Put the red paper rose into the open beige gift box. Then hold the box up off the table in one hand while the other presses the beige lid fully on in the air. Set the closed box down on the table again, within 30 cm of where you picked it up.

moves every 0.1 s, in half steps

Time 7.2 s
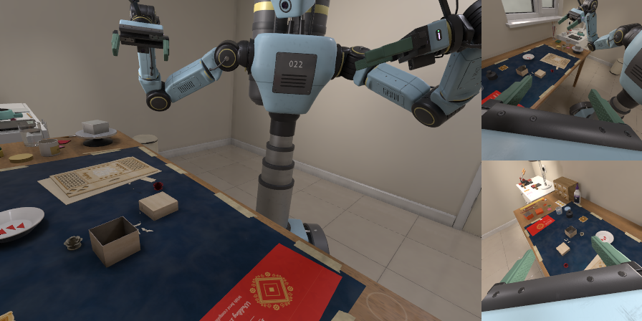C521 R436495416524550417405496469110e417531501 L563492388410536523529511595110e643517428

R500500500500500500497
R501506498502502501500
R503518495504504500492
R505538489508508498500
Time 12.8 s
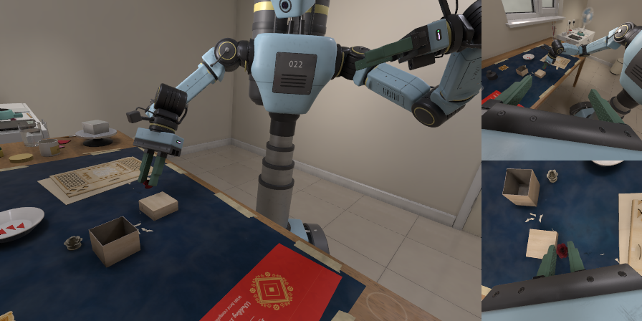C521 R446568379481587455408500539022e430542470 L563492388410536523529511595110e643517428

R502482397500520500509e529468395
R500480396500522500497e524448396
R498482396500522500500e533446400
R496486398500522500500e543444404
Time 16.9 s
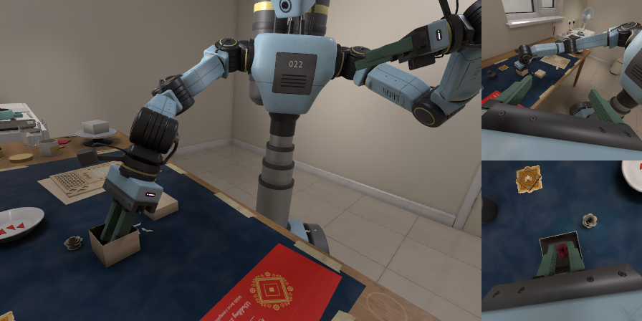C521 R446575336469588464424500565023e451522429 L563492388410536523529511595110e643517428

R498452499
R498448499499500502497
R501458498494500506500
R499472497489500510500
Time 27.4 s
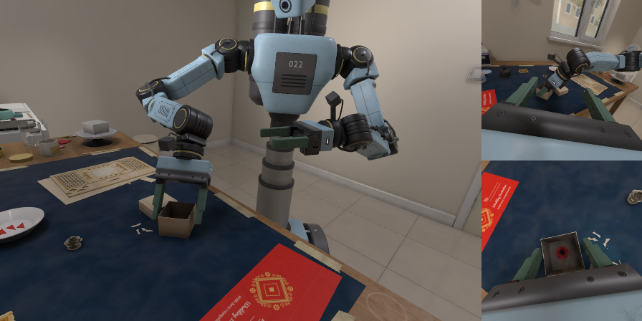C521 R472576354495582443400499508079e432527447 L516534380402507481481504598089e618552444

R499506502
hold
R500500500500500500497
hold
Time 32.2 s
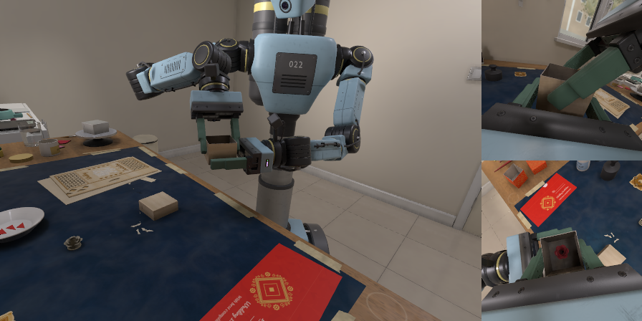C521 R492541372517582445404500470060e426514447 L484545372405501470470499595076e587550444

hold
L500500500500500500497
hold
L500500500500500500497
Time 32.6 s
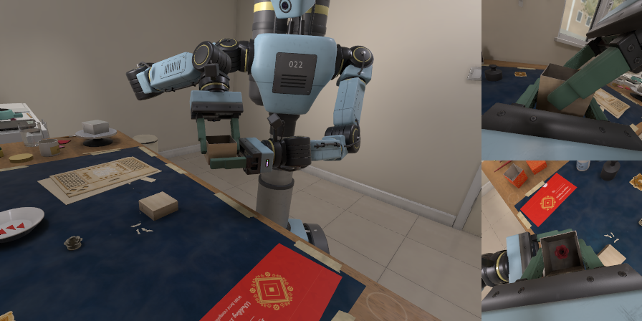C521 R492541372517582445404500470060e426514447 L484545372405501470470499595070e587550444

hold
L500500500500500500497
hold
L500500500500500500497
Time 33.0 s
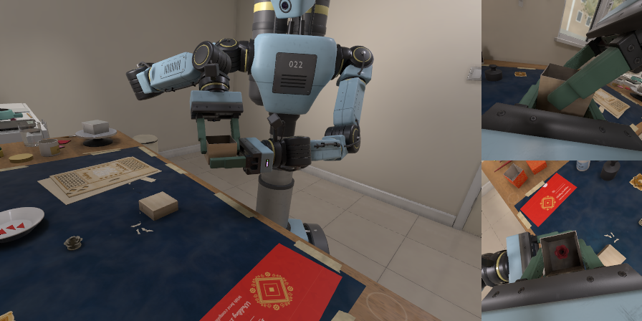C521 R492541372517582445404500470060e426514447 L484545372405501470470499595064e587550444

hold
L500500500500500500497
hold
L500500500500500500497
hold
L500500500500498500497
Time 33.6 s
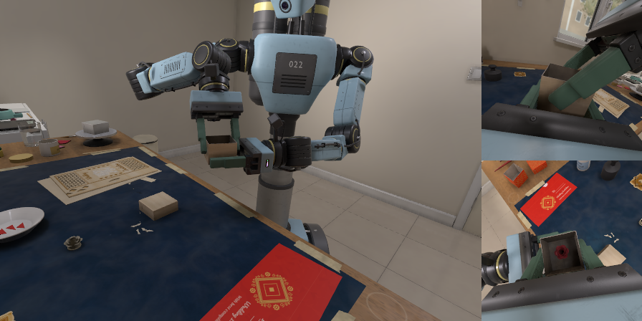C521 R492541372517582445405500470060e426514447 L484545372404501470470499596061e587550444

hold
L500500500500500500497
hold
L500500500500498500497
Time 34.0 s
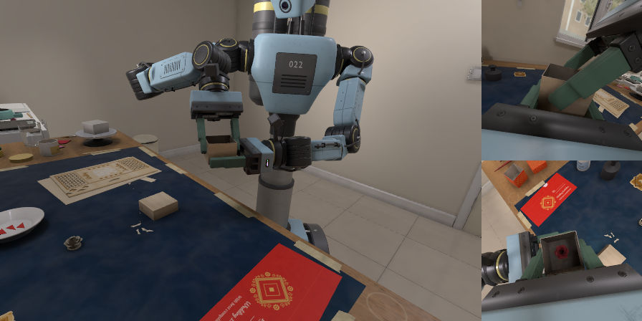C521 R492541372517582445405500470061e426514447 L484545372404501470470499596061e587550443

hold
hold
R499502497500502500517
hold
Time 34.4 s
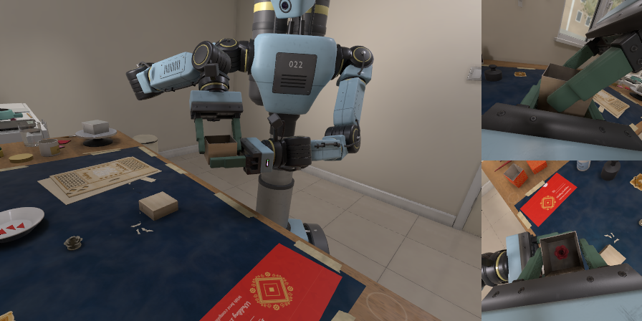C521 R492541371517582445405500470075e426514447 L484545372405501470470499595061e587550444

R500500500
L500500500500500500497
R500498500
R500488500
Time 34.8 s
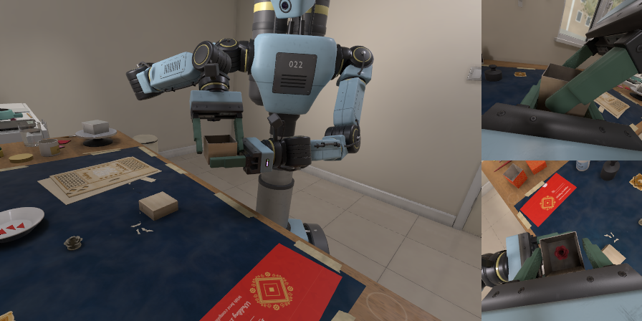C521 R492541372517582445404500471078e426514447 L484545372405501470470499595061e587550444

R500474500
R493456500500498500500
R478446500500496500503
R451458499500488500500
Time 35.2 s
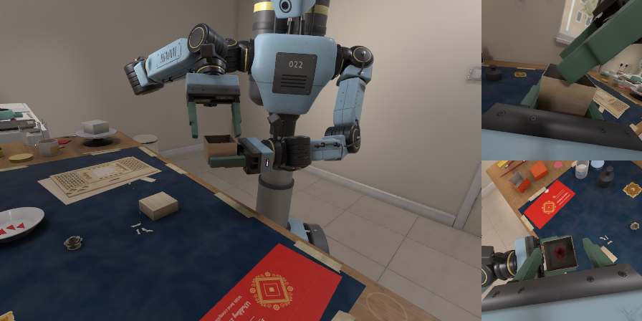C521 R489531372518582445405500468081e425510447 L484545372405501470470499595061e587550444

R423478501500478500500
R407496500498472499500
R406512502498470499504
R421540501500468500500
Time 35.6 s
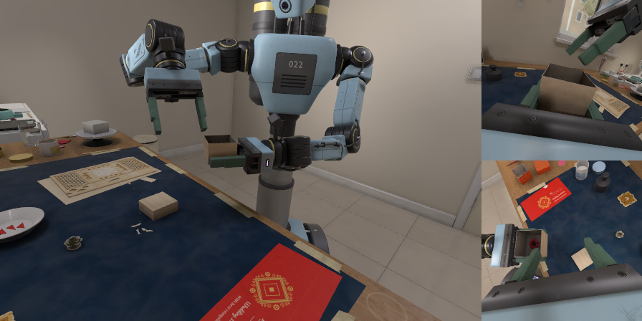C521 R470532371529581450414500449085e416506459 L484545372405501470470499595061e587550444

R438566501500468500500
R454588501500470500500
R467596503500472500503
R473592504499474502500
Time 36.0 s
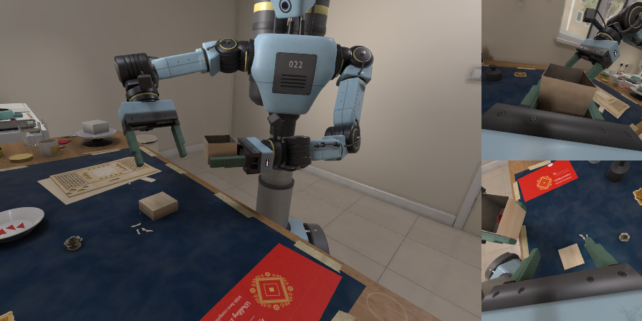C521 R461551372540581458427501432088e414509465 L484545372405501470470499595061e587550444

R477580502499478502500
R485558502499484502500
R492536502500490500500
R497516501
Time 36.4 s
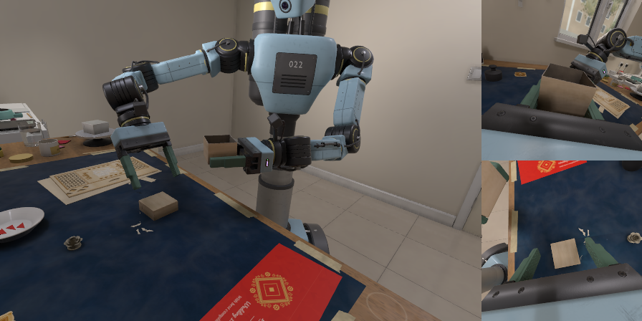C521 R458562372544581462435500424088e415513465 L484545372405501470470499595061e587550444

R500504500500498500500
R500500500
hold
R500502500500500500497
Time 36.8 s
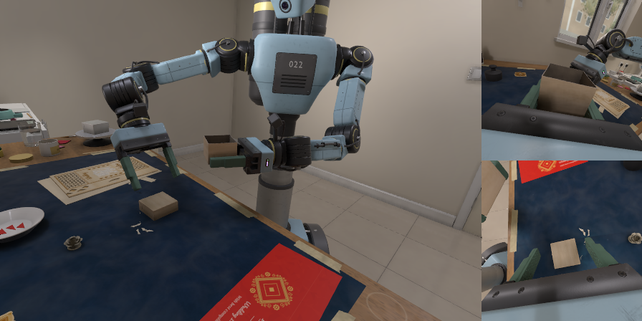C521 R458562372544581462435500424088e415513465 L484545372405501470470499595061e587550444

R499510502
R499520502502500501500
R499536502
R499548502
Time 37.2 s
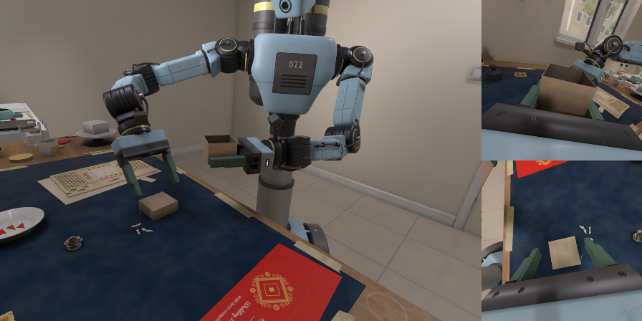C521 R457568372544582463435500424085e415515465 L484545372405501470470499595061e587550444

R499552502
R499550502499500502497
R500538500
R500526500
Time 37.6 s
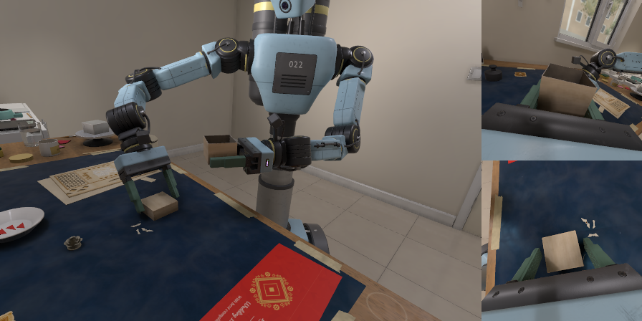C521 R457577372543582463435500424082e417518465 L484545372405501470470499595061e587550444

R500512500
hold
hold
R500500500500500500497
hold
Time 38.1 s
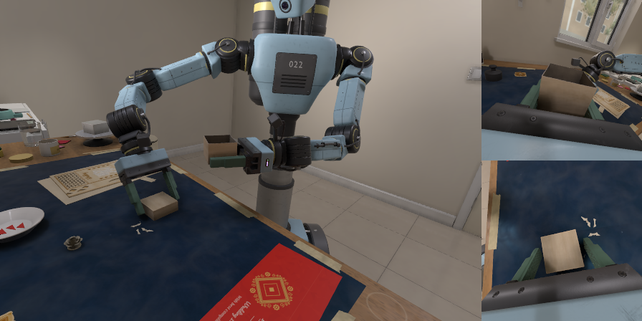C521 R457578372543582463435499424079e417519465 L484545372405501470470499595061e587550444

hold
R500500500500500500497
hold
R500500500500500500497
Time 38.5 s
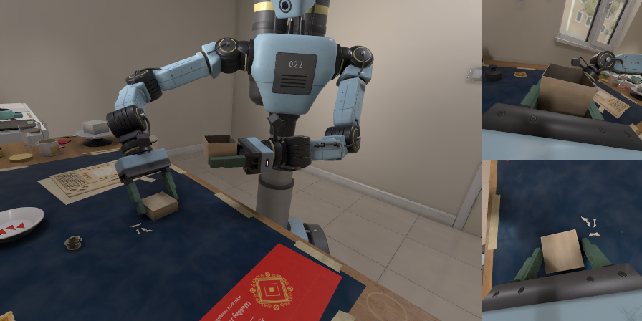C521 R457578372543582462435499424072e417519465 L484545372405501470470499595061e587550444

hold
R500500500500500500497
hold
R500500500500500500497
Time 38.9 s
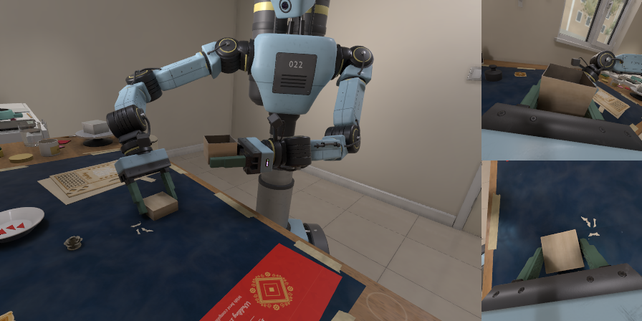C521 R457578372543582463435499424066e417519465 L484545372405501470470499595061e587550444

hold
R500500500500500500497
hold
R500500500500500500497
hold
R500500500500500500497
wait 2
R502488501501502498500
R503470499502504497500
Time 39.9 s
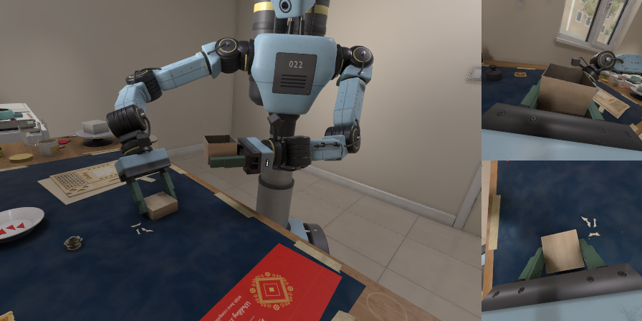C521 R457578372544582463435500424065e417519465 L484545372405501470470499595061e587550444

R501442498500510496500
R500420496499516494500
R499402497499520494500 L500500500
R504396498499522494500
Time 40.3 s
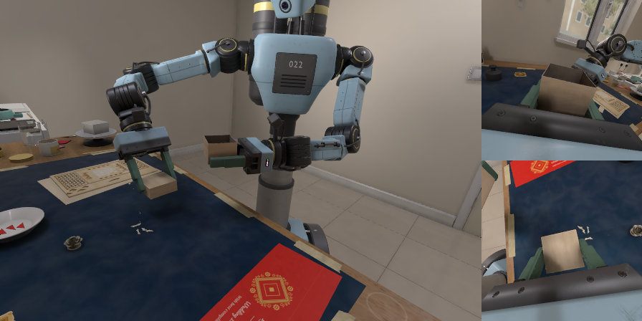C521 R458561372542580458427502432065e414513467 L484545372405501470470499595061e587550444

R517396496499524494500e487460506
R530400498500524493500
R546406499500524493500
R559412500499524494500
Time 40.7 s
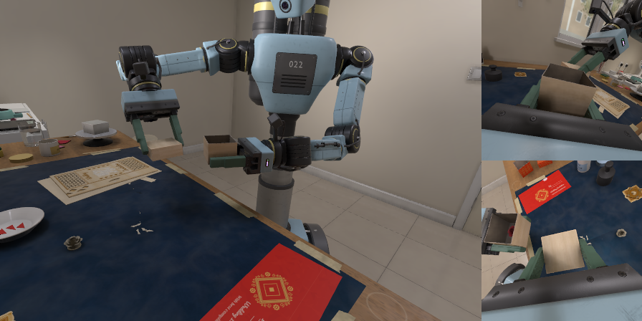C521 R464540372538578450416506446065e412506467 L484545372405501470470499595061e587550444

R574426502499524494500
R583444503498524492500
R588472504498524492500
R583494503499520494500
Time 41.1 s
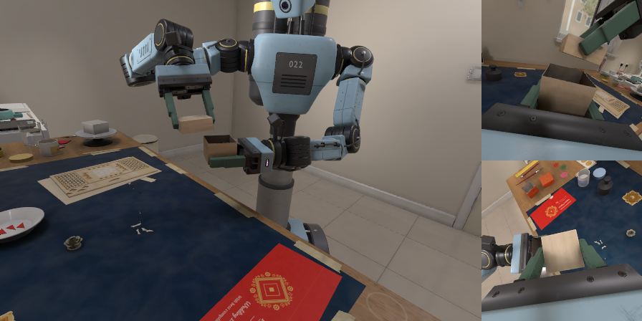C521 R481527373532576443408509462065e416507458 L484545372405501470470499595061e587550444

R563506502500514496500
R539506501499508497500
R518502502501504498500
hold
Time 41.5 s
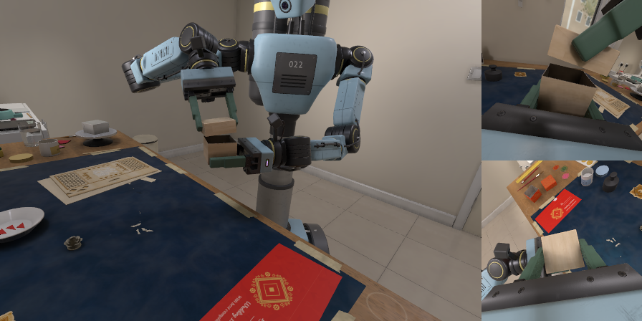C521 R490528374529575441406511468065e420510452 L484545372405501470470499595061e587550444

hold
hold
hold
hold
R500504500
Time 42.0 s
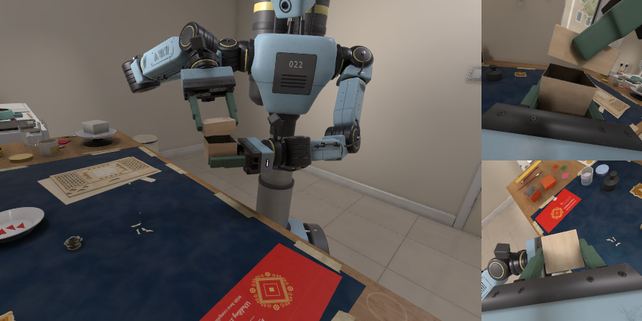C521 R490528373529575441406511469065e420510452 L484545372405501470470499595061e587550444

R500508500497502501500
R500512500
R499512502 L500500500
R499512502
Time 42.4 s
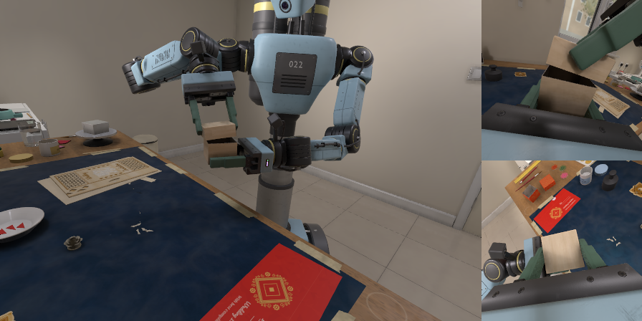C521 R490531374528575440405511469065e420511453 L484545372405501470470499595061e587550444

R503508499
R507504497
R508502495501500503500
R508502495
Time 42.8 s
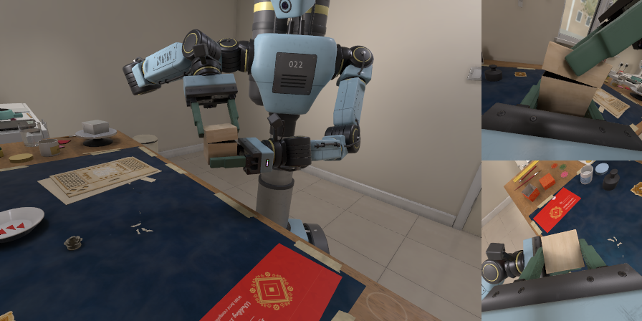C521 R491532373527575440405510469065e421511452 L484545372405501470470499595061e587550444

R508504495504500505500
R506506499505500510500
R506506499507500514500
R504508498507500514500
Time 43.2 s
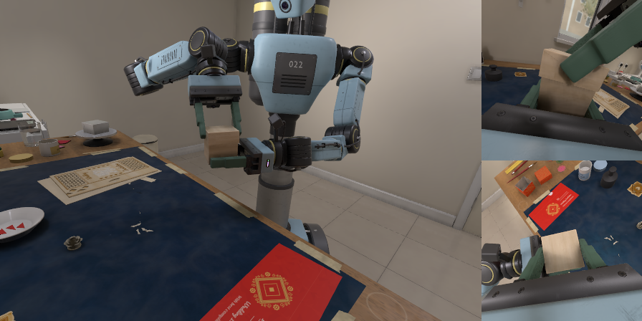C521 R492533373521580443405503470065e424511448 L484545372405500470470499595061e587550444

R503510499507500512500
R500510500
R500512500
R497512501
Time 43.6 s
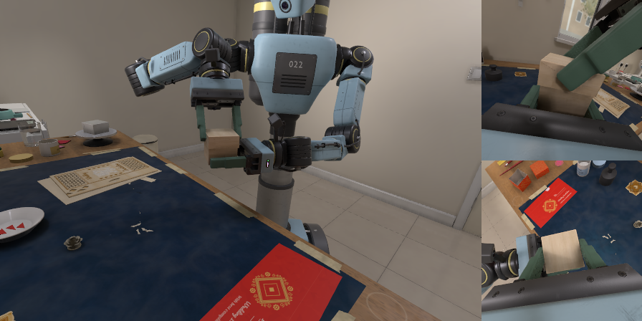C521 R492535373517582445405500470065e426511446 L484545372405501470470499595061e587550444

R497512501500500500500
R499512502
R500510500
R500510500
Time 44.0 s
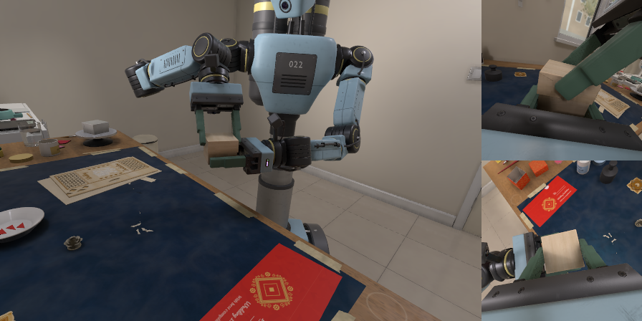C521 R492537373517582445405500470065e425512447 L484545372405501470470499595061e587550444

R500510500
R500508500
R500508500
R500510500
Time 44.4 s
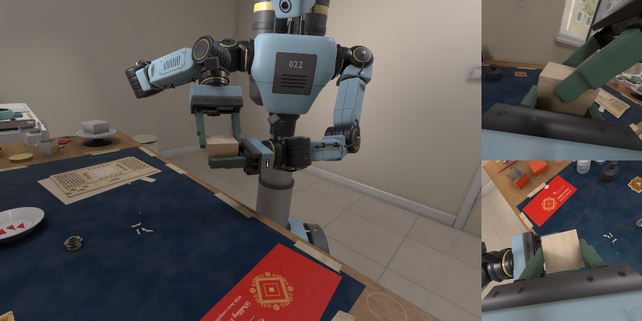C521 R492538373518582445405500470065e425513447 L484545372405500470470500595061e587550444

R499512502
R497512501
R498514499
R500516500
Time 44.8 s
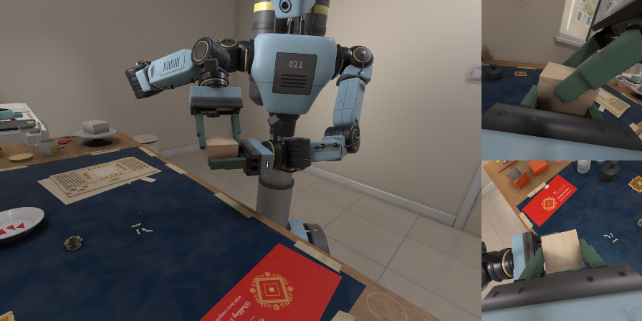C521 R492539373518581445405500469065e425513448 L484546372405501470470499595061e587550444

R500500500500500500500 L500500500
hold
hold
hold
hold
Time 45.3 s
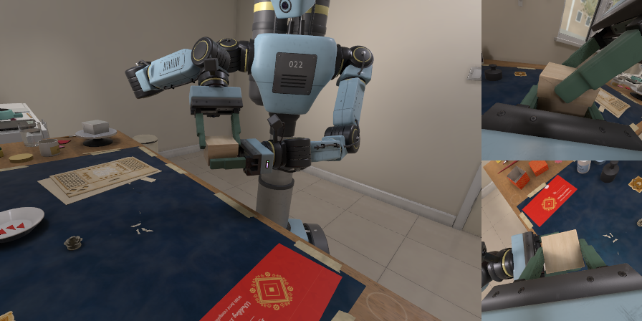C521 R492539373518581445405500469065e425513448 L484545372405501470470500595061e587550444

hold
R500504500502500501500
R500506500 L500500500
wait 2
L500498500500500500529
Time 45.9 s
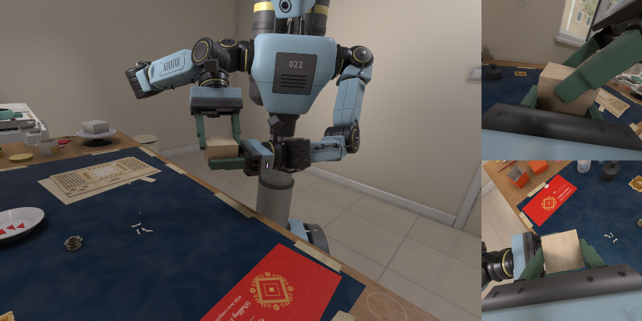C521 R492539373518581445405500469065e425513448 L484546372405501470470499595061e587550444

hold
hold
hold
hold
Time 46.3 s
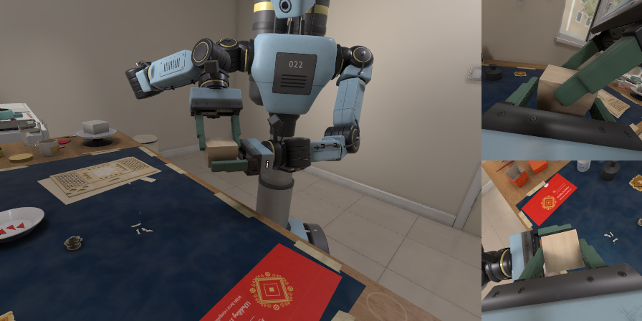C521 R492540373518582445405500469065e425513448 L484545372405500470470499595090e587550444

L510502504
R498500499 L522500507498500499504
R488500497500504500500 L542500513
R470502491500510500500 L557500518500500500503
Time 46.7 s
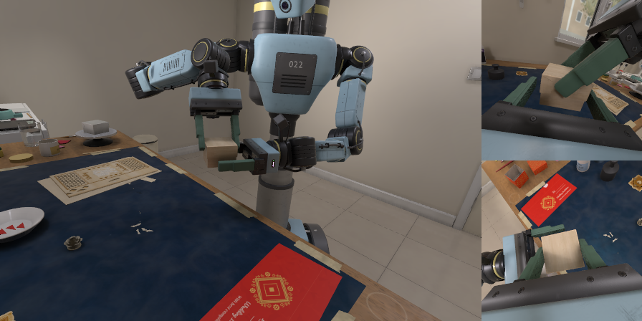C521 R492540373518582445405500470065e425513448 L487545373405501470470500595094e591552445

R449508477500516500500 L575500524
R432518461500524500500 L582498524
R423532446499528502500 L579500522
R424540437499530502500 L565500520500500500503
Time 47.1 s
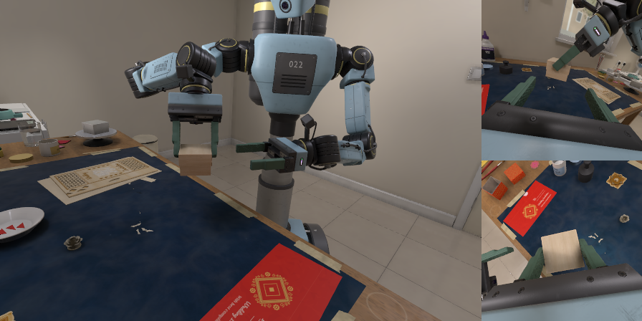C521 R478544364508582443401500486065e424514450 L505545379405501470470500595097e607558451

R423544434500532500500 L547500516
R423544434500532500500 L530498509
R423546434499532502500
R425546435501530503500 L503500499
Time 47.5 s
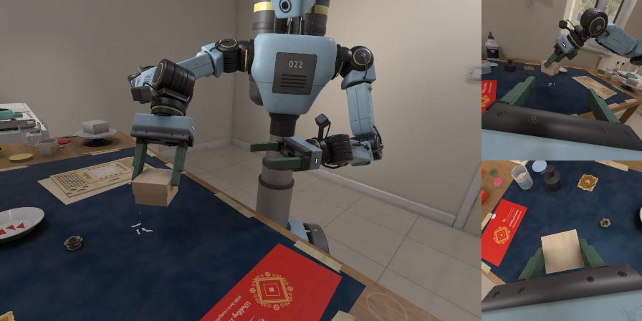C521 R461553350494582443401500510065e428517446 L513545381405501469469500595100e613559454

R428544438499530502500
R437546443499528502500
R457550460500520500500
R475550477500510500500
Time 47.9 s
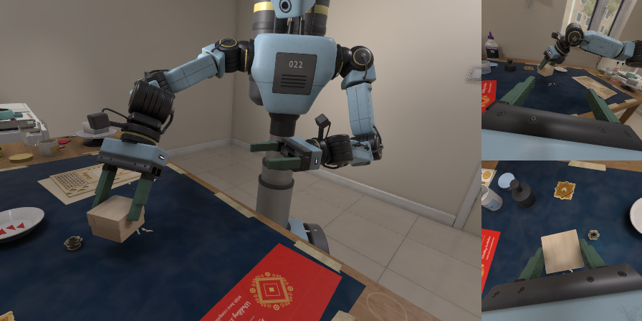C521 R448564338483582446404500529065e435519439 L513545381405501470470500595100e613559453

R488544490499504502500
R497532498
R502518501
hold
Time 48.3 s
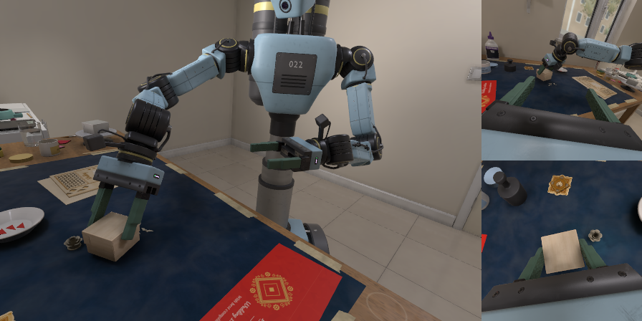C521 R446571337482582446405499530065e438522439 L513545381405501470470500595100e613559453

hold
hold
R500502500
R500506500
R500510500
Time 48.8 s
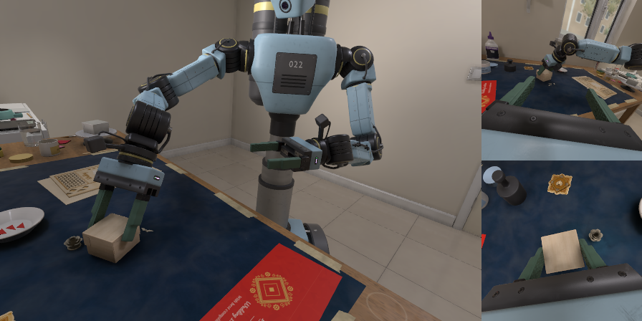C521 R446572337482582446405499531065e438522439 L513545381405501470470500595100e613559453

R501508498
R500506500
R500506500
R500506500
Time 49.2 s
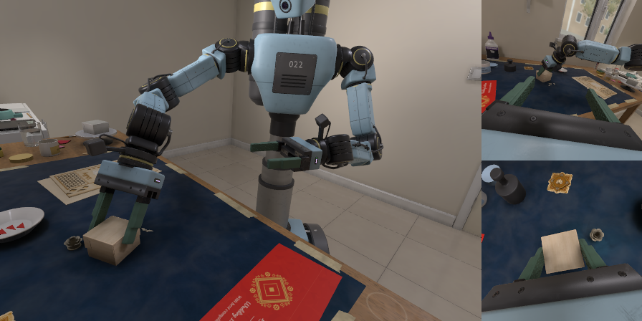C521 R447573336482582445405499530065e438523439 L513545381405501470470500595100e613559453

R500500500
hold
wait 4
R500500500500500500521
hold
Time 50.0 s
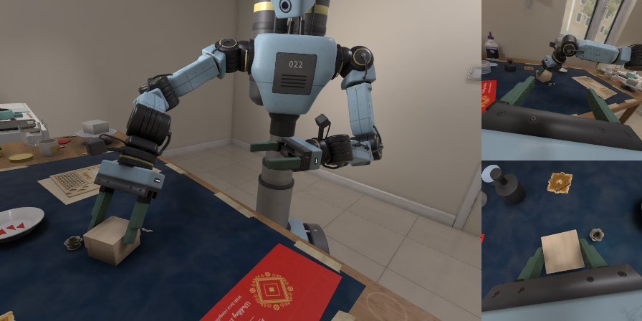C521 R447573336482582445405499531074e438523439 L513545381405501470470500595100e613559453

hold
hold
hold
R501490503
R502476504
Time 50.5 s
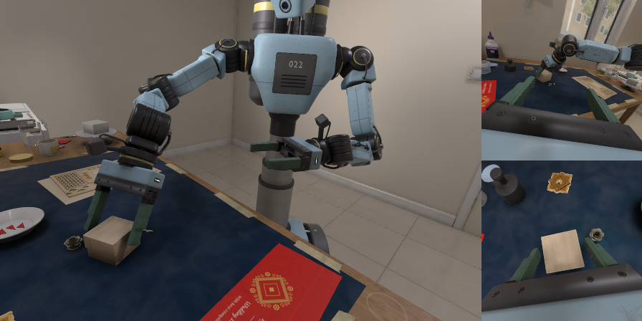C521 R447573337482582446405499530086e438522439 L513545381405501470470500595100e613559453

R504450509
R507426519
R509410530
R513406539
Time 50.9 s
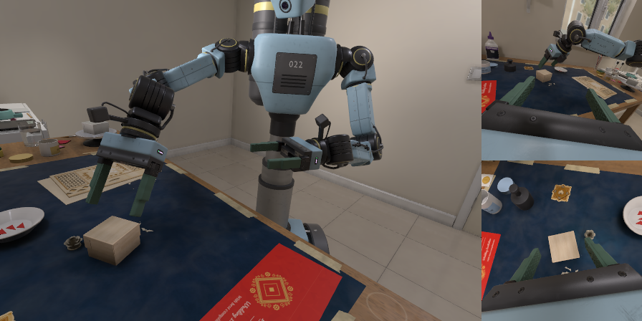C521 R448557341482582445405499531086e433518441 L513545381405501470470500595100e613559453

R515410543
R515418540
R511440531
R507458519
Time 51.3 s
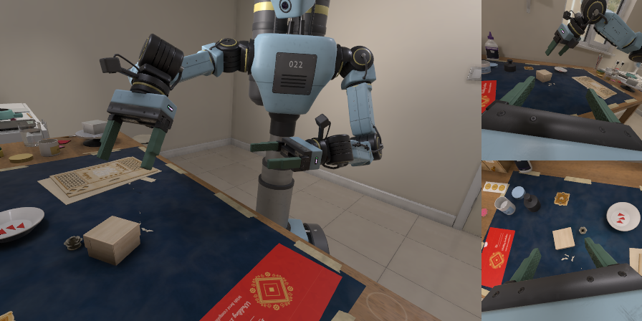C521 R451540349482582445405499531086e427512444 L513545381405501470470500595100e613559453

R505480510501500498500
hold
hold
hold
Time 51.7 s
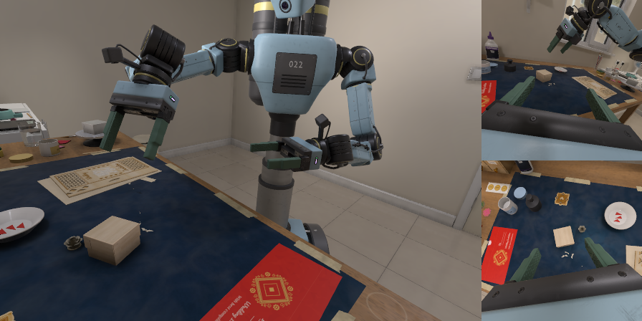C521 R451538351482582446405500531086e427511445 L513545381405501470470500595100e613559453

hold
hold
hold
hold
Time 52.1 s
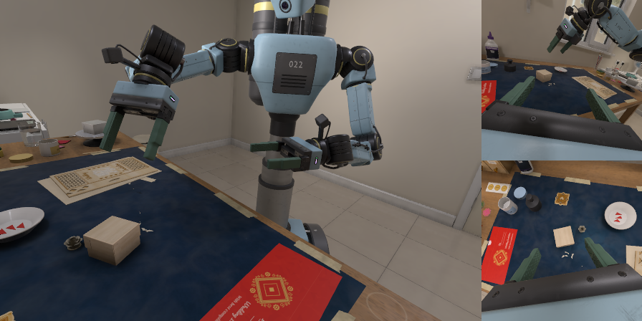C521 R451538351482582446405500531086e427511445 L513545381405501470470500595100e613559453

hold
hold
hold
hold
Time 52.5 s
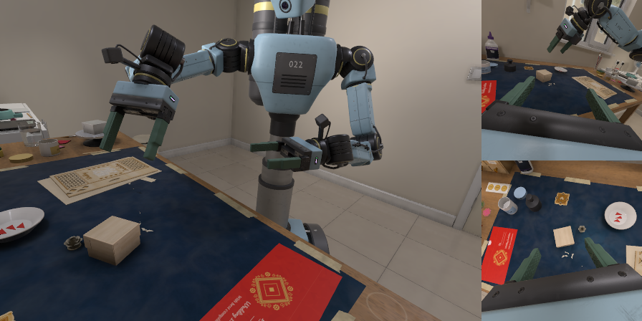C521 R451538351482582446405500531086e427511445 L513545381405501470470500595100e613559453

done
